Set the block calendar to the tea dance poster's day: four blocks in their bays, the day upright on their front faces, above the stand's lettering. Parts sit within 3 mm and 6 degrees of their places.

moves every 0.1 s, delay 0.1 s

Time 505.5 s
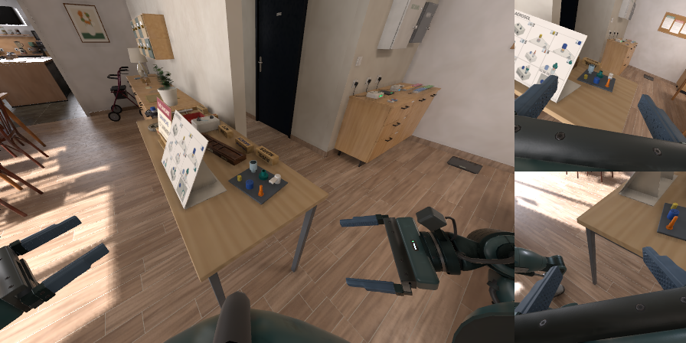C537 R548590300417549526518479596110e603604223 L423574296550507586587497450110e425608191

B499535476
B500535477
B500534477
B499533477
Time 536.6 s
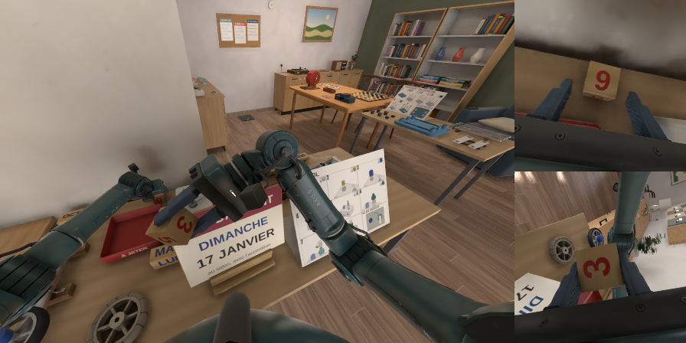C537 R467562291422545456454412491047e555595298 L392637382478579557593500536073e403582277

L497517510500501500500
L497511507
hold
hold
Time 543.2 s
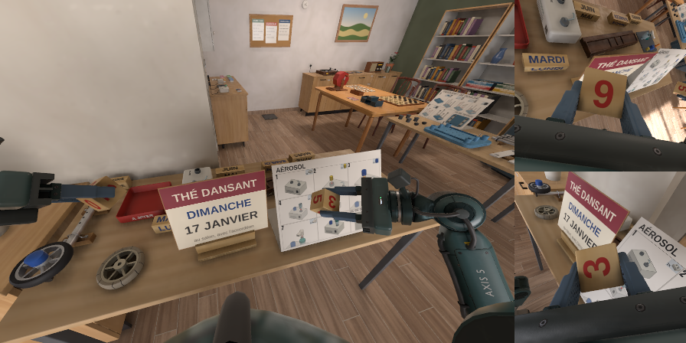C537 R540579324415536539524459588047e601607246 L425565311548562562587456477047e373568217

B482472522
B481471522
B481470523
B481470524
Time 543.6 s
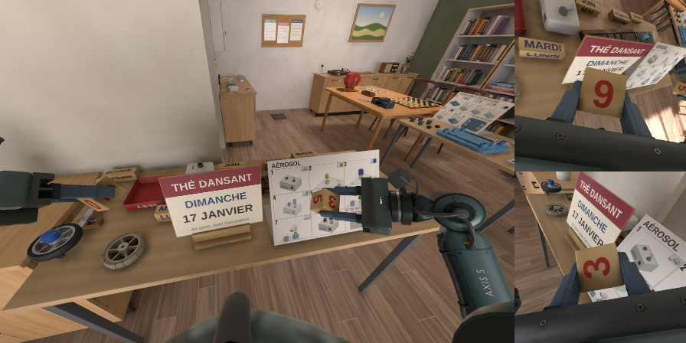C537 R540579324415536539524459588047e601607246 L425565311548562562587456477047e373568217

B480469524
B479468525
B479467526
B479466526
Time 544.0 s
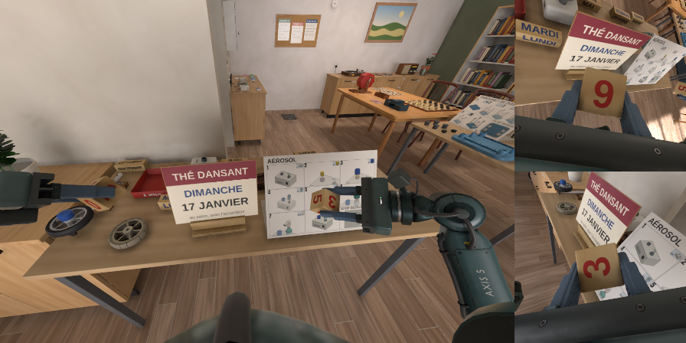C537 R540579324415536539524459588047e600607246 L425565311548562562587456477047e371568219

R500500500 B478466527
B477465528
B477464528
B476463529
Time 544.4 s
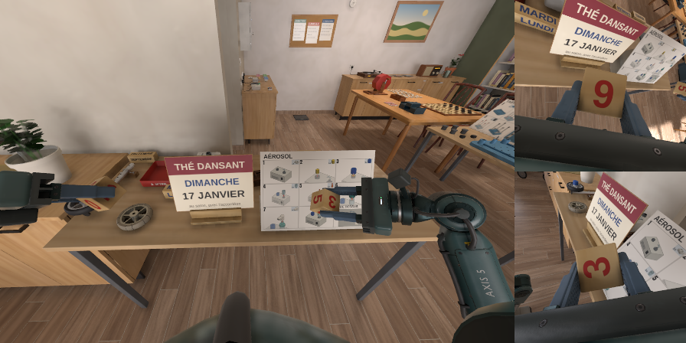C537 R541579324415536539524459588047e602607246 L426565311548562562587456477047e374568217

B476462529
B476462529
B476462530
B475462530
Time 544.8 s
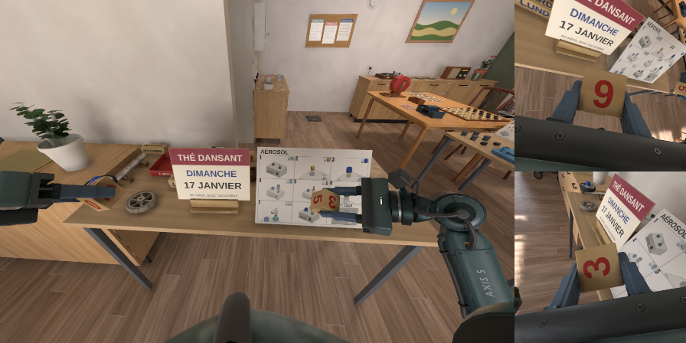C537 R541579324415536539524459588047e601607246 L425565311548562562587456477047e373568217

B475460531
B474459532
B474460532
B474459532
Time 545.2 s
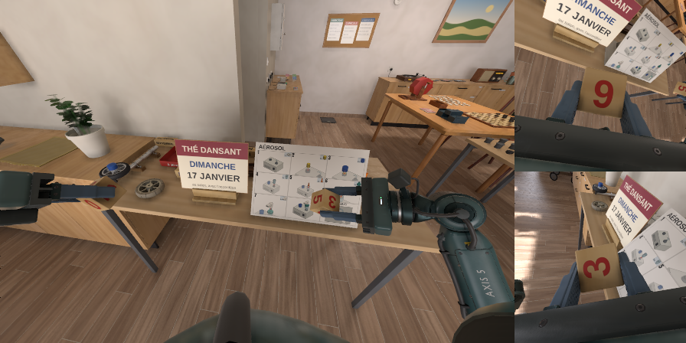C537 R541579324415536539524459588047e601607246 L425565311548562562587456477047e373568217

B475459531
B474459532
B473459532
B473458533
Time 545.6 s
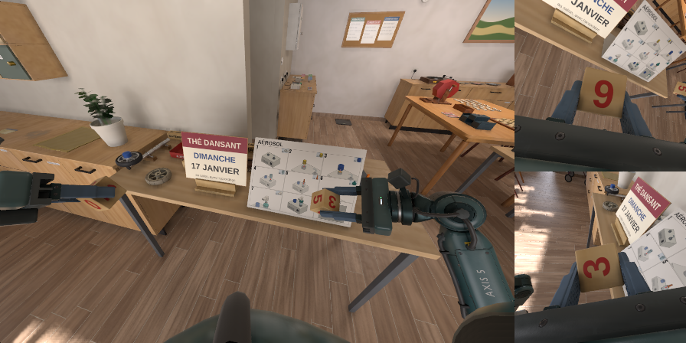C537 R541579324415536539524459588047e602607246 L425565311548562562587456477047e374568217

B474458533
B474458533
B473458533
B473458533
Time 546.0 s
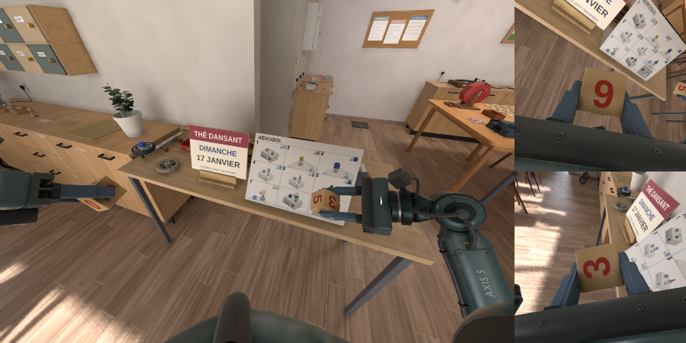C537 R541579324415536539524459588047e602607246 L425565311548562562587456477047e373568217

B473457533
B473457532
B473457533
B473458533
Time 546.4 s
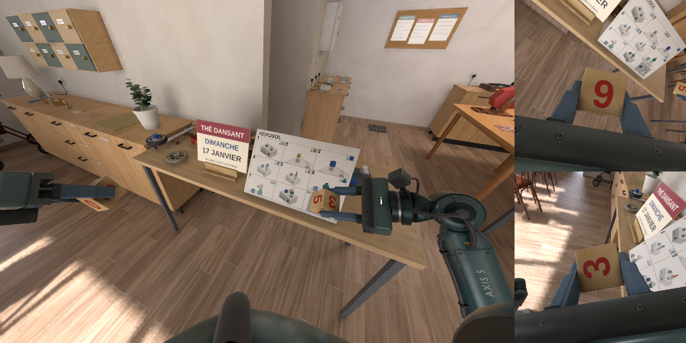C537 R541579324415536539524459588047e602607246 L425565311548562562587456477047e373568217

B474458533
B474458533
B474458533
B473458532
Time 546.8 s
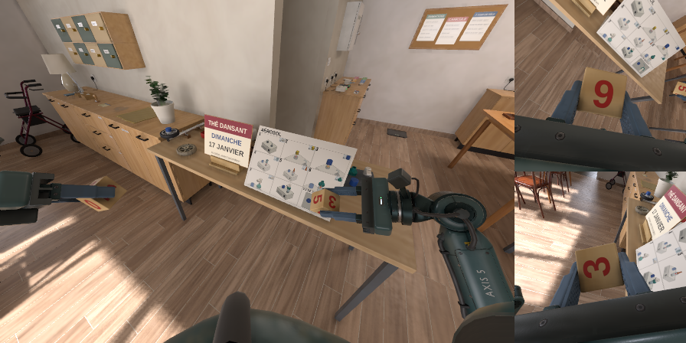C537 R541579324415536539524459588047e602607246 L425565311548562562587456477047e373568217

B473459532
B474460532
B475460532
B475460531
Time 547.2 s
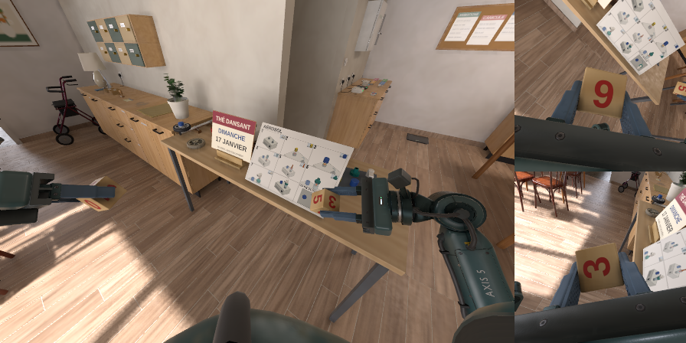C537 R541579324415536539524459588047e602607246 L425565311548562562587456477047e373568217

B475460531
B475460530
B475461530
B475462530
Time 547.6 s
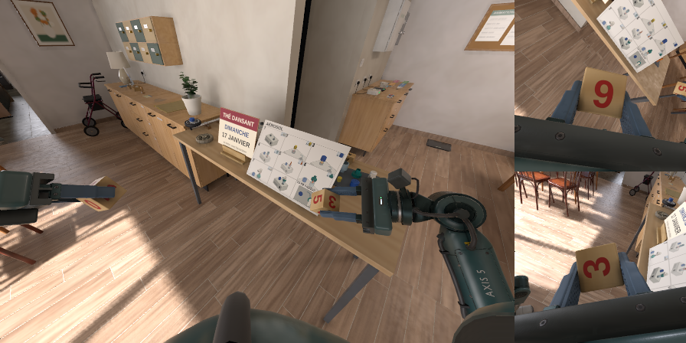C537 R541579324415536539524459588047e602607246 L425565311548562562587456477047e373568217

B476463530
B477463528
B477464528
B477464528
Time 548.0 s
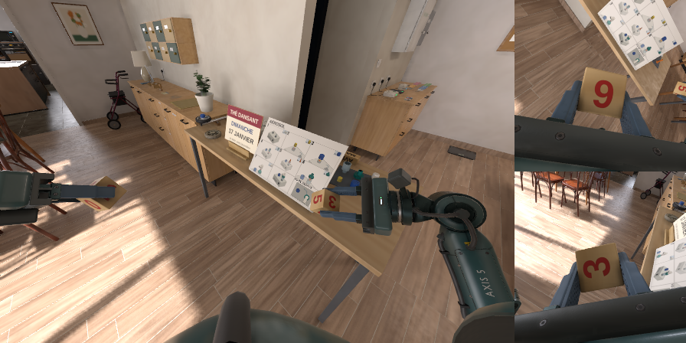C537 R541579324415536539524459588047e601607246 L425565311548562562587456477047e373568217

B477465528
B478466526
B479467525
B479468525
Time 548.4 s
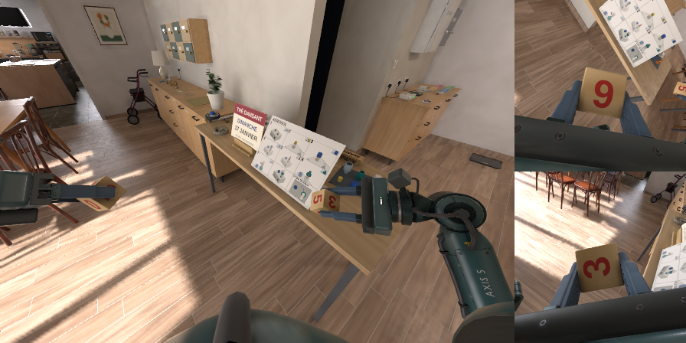C537 R541579324415536539524459588047e602607246 L425565311548562562587456477047e374568217

B480469525
B481469524
B481470524
B481471523
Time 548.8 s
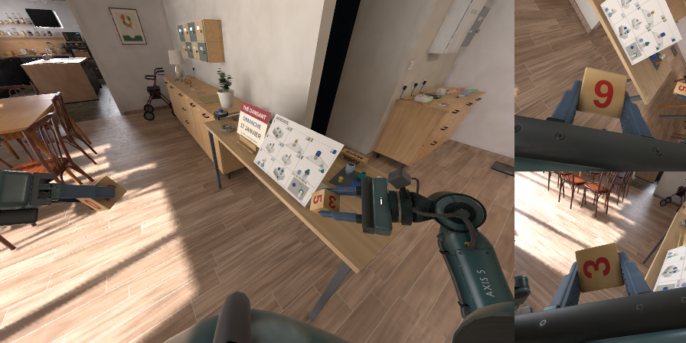C537 R541579324415536539524459588047e601607246 L425565311548562562587456477047e373568217

B482472522
B482473521
B483474520
B484475519
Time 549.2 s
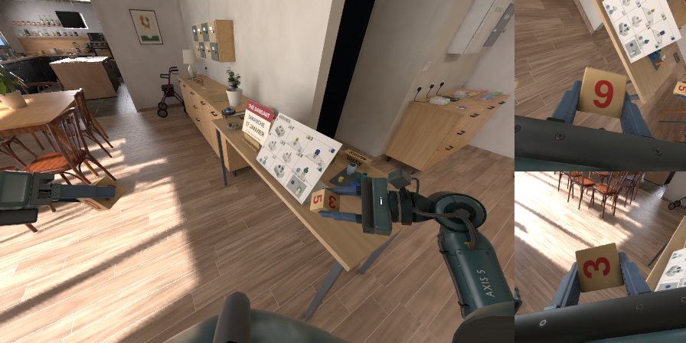C537 R541579324415536539524459588047e600607246 L425565311548562562587456477047e372568219

B485476519
B485478518
B486479517
B487479516
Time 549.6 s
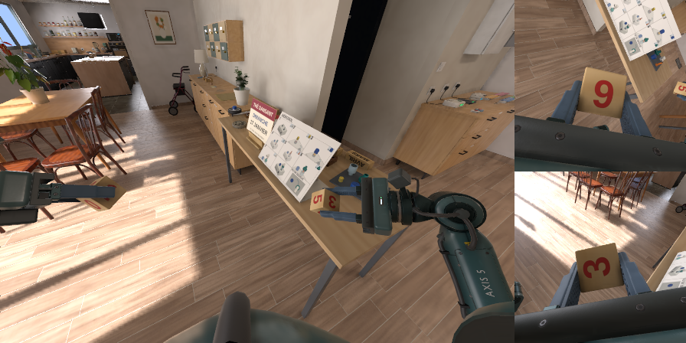C537 R541579324415536539524459588047e601607246 L425565311548562562587456477047e372568219

B487480515
B488482514
B489484513
B490484513
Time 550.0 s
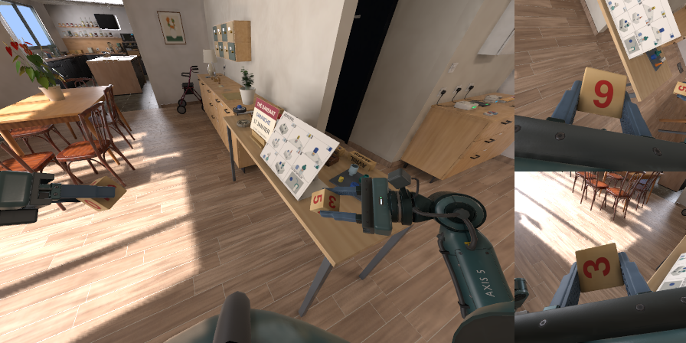C537 R541579324415536539524459588047e602607246 L425565311548562562587456477047e373568217

B490485512
B491486511
B492488509
B493489509
